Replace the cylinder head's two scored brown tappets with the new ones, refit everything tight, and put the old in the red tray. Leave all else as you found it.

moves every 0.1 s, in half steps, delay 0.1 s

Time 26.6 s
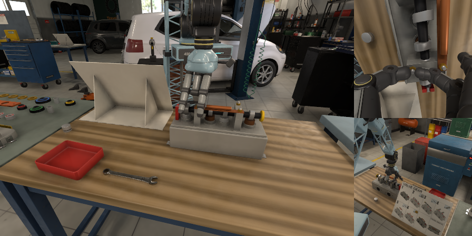C528 R520560395500600500460500408006t500484658i530596675m500513660r470606672e522401470

Rt500501499i500501500m500498499r500502499
R498500501500502500500t500499500i500501499m500501500
R498500501500508500500
R500500500500518500500t500499500m500502500
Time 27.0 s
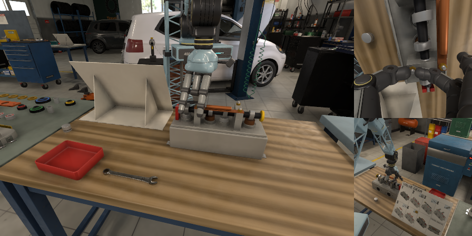C528 R520560395500600500459500409006t500484658i530596676m500513660r470605672e522401470

R500500500500546500500t500498500
R500500500500576500500t500497500i500511495m500503500r500507495
R501500502500592500500t500498500i500513493r500509494
R501500502500594500500i500516490r500511492
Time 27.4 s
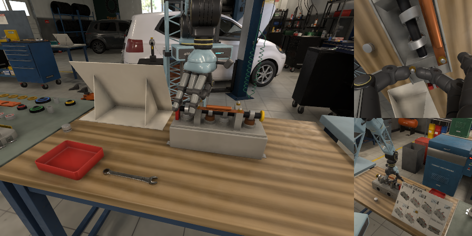C528 R520560395500600500433500426010t500482658i530599674m500515660r470607671e526402470

R500500500500594500500i500515489r500506495
R499500498500594500500i500512491r500506495
R500500500500594500500i500508494r500508493e537506497
R500500500500594500500i500505497r500508493
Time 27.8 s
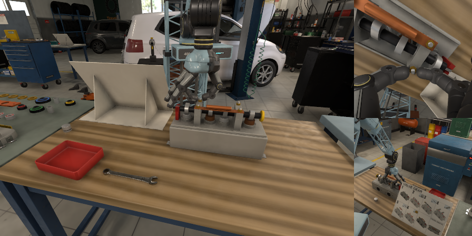C528 R520560395500600500401500485012t500481657i530618662m500517660r470616664e535402470

R500500500500594500500i500504497
R500502500502594499500
R500502500502594499500
R499502498500588500500
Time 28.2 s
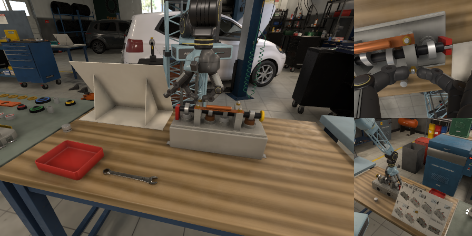C528 R520560395500600500413500550013t500481658i530622659m500517660r470624657e543404469

R500500500500556500500
Ri500503497
hold
Ri500503497
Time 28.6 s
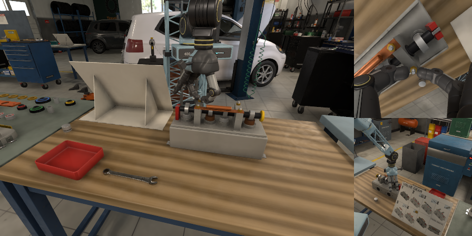C528 R520560395500600500442500581013t500481658i530620661m500517660r470624657e549406469

Rt500502500i500506495m500498500r500501500
Rt500501500m500499500
Rt500503499i500504496m500495498r500498502
Rt500501500i500503497m500499500r500499500
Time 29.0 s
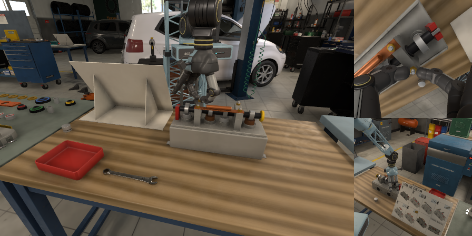C528 R520560395500600500441500581011t500482657i530622660m500516660r470625656e549406469

R500500500500498500500
R500500500500494500500t500502499i500502498m500496498r500501499
R500500500500484500500i500501499r500501499
R500500500498456501500i500499500m500495498r500501499
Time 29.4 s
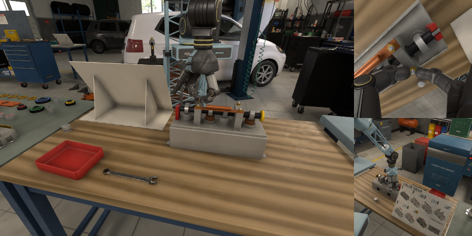C528 R520560395500600500440500580008t500483657i530621660m500515660r470620661e549406469

R502500499498426501500r500500499
R502500499500408500500t500502499i500500499m500495498r500500499
R502500499500404500500t500503499i500501499m500494498r500500499
R500500500500404500500m500493497r500501499
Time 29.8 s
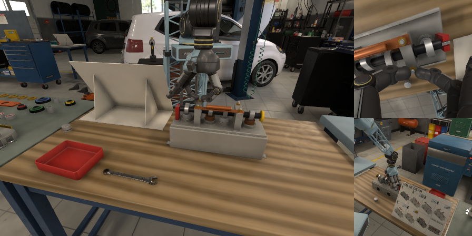C528 R520560395500600500411500545007t500484657i530615665m500514659r470616665e543404469

R501500502498406501500t500504498i500502499r500502499
R501500502500406500500t500505498i500501499m500492496r500502499
R501500502500406500500i500500499m500491496r500501499
R501500502500406500500t500506497i500498502m500490495r500498502
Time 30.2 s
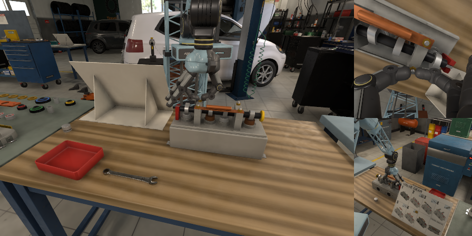C528 R520560395499600499401499487006t500484657i530614666m500514659r470614666e534402470

R501500502498406501500i500492505m500489495r500497502
R500500500500406500500t500505497i500492505m500490495r500498502
R500500500500412500500i500492505r500497502
R498500501500442500500t500504498i500493504m500491496r500497502
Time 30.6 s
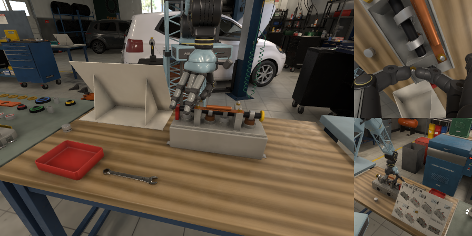C528 R520560395499600499437499422006t500485657i530607670m500514660r470611668e525401470

Ri500493503m500492496
hold
Rt500504498i500496502m500493496
Rt500503498i500497501m500495497r500502499
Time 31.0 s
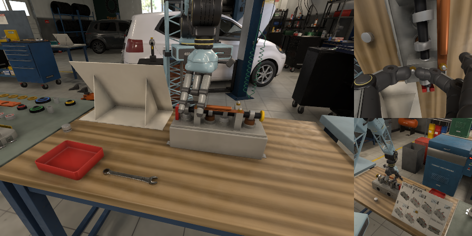C528 R520560395500600499460499409006t500484658i530599674m500513660r470605672e522401470

Rt500501499i500500501m500498499r500501499
R500500500500502500500t500499500i500502499m500501500r500501500
R500500500500508500500
R500500500500518500500t500498500m500501500
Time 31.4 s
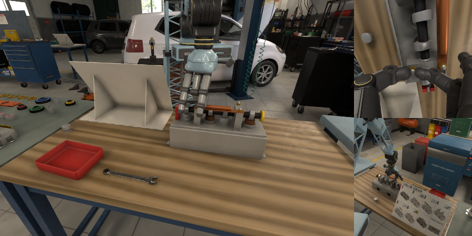C528 R520560395500600499459499409006t500484657i530598675m500514660r470606672e522401470

R500500500500546500500m500502500r500499501
R501500502499576498500t500497500i500506497m500503500r500504497
R500500500500592500500t500498500i500515491r500512492
R500500500502594499500i500516490r500514490e537504500
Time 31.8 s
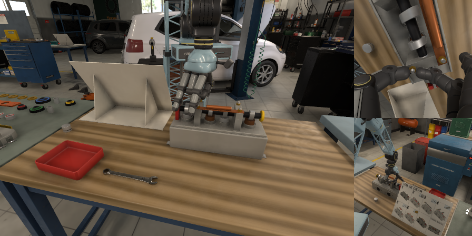C528 R520560395500600499433499426010t500482657i530600674m500516660r470606672e526401470

R500500500502594499500i500516489r500512491
R498500501500594500500i500512491r500509493
R500498500500594500500i500508493
R502500499500594500500r500503497
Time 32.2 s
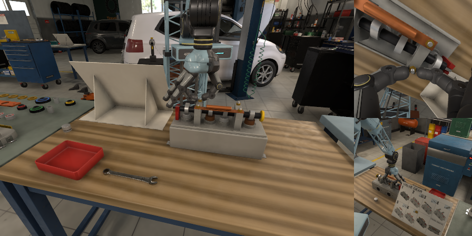C528 R520560396500600500401500485013t500481657i530620661m500517660r470621660e534402470

R499500498500594500500i500502498r500503497
R500502500501594502500i500502499r500504497
R500502500501594502500r500505496
R500502500500588500500r500503498
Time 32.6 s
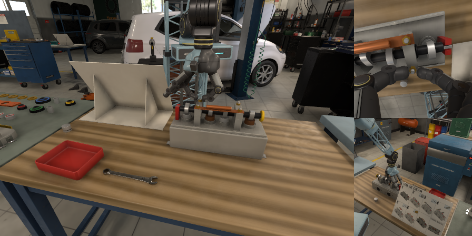C528 R520560395500600500414500550013t500481657i530624657m500517660r470622659e544404470

R500500500500556500500
hold
hold
hold
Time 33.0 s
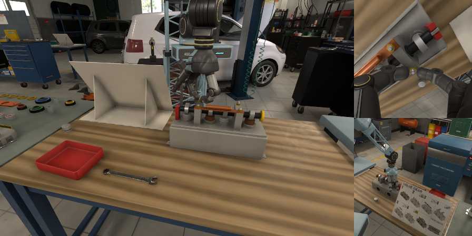C528 R520560395499600500442499581013t500481657i530625657m500517660r470624657e551406469

Rt500503500m500497500
Rt500501500m500498499
Rt500505498i500497502m500492496r500496504
R498500501500498500500t500502500i500499500m500498500r500501500
R500500500500494500500t500501499i500499500m500497499r500499500
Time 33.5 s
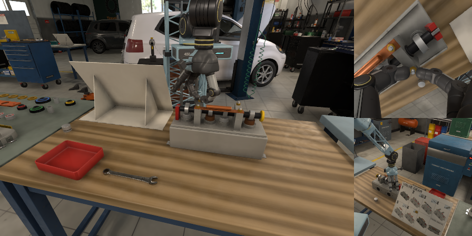C528 R520560395499600500441499581008t500483657i530624658m500514659r470624657e551406469

R500500500500484500500t500501500i500498502m500497499r500498501
R500500500500454500500t500503499i500497503m500495498r500497503
R500500500500424500500i500495504m500494498r500498501
R500500500500408500500t500504498i500492506m500493497r500499501
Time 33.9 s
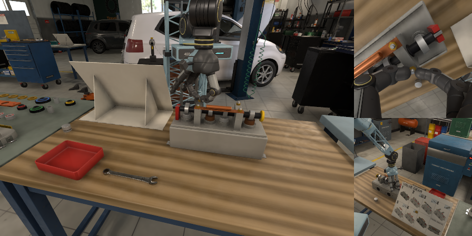C528 R520560395499600500434499576007t500484657i530622659m500514659r470619662e548406469

R500500500500406500500i500492506m500492497r500497502
R500500500500406500500t500505498i500493505m500491496r500493505
R500500500500406500500t500506497i500492505r500494504
R500500500500406500500i500492505m500489495r500492505
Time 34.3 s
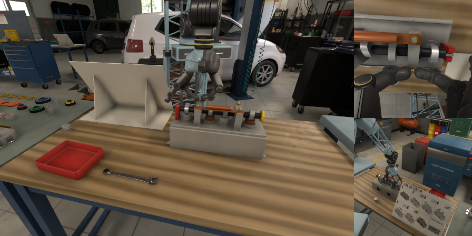C528 R520560395499600500401499512006t500484657i530613666m500513659r470615665e540403470

R500500500499406498500i500492505r500492505e446490502
R500500500499406498500i500492504m500490495r500492505
R500500500500406500500t500505497i500492504m500491495r500492505
R501500502500406500500i500493504m500492496r500493504
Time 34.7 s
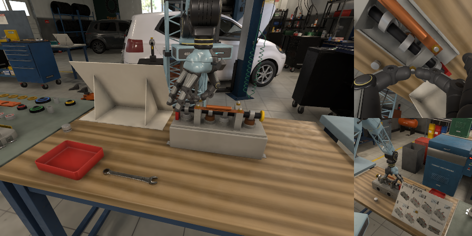C528 R520560395500600500411499455006t500484658i530604671m500513660r470607670e529402470

R501500502500412500500t500504498i500495503m500493497
R500500500500442500500i500496502
Rr500498501
Rm500494497
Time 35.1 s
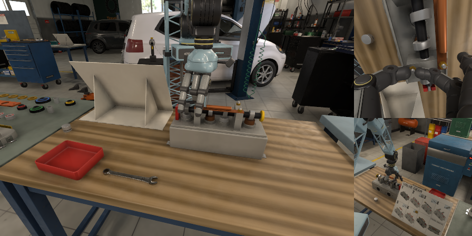C528 R520560395500600500458499409006t500484658i530596676m500513660r470599675e522401470

hold
Rt500503499m500496498
Rt500501499m500498499
R500500500499502498500t500499500m500501500r500501500
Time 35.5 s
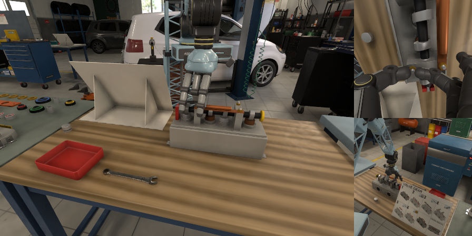C528 R520560395500600500459500409006t500484658i530595676m500513660r470598675e522401470

R500500500499508498500
R501500502500518500500t500498500m500502500
R500500500500546500500t500498500i500504498m500502500r500503498
R500500500500576500500t500498500i500515492m500503500r500511493
